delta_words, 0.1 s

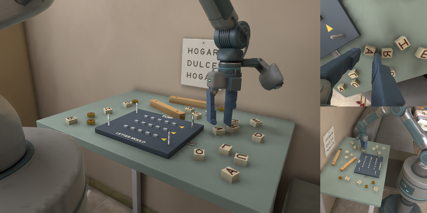R 203 264 650, 1 100 -9, 98 0 20, 34. Base. Camera 311, 1 32 95, 100 -2 0

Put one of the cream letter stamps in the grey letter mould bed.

R right 1 down 3 near 1 tipaway 0 B500500500
